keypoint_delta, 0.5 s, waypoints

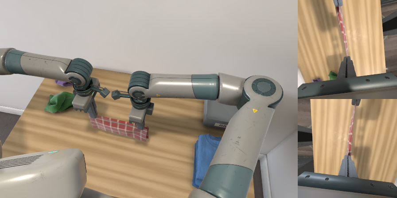R -13 792 432, 0 100 0, 26 0 97, 2. L -209 792 483, 0 100 0, -25 0 -97, 2. Base. Camera 961, 2 81 58, 100 -2 0

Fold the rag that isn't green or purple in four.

R556506577502500503499500495 L554505568501501504497501495 B500500500
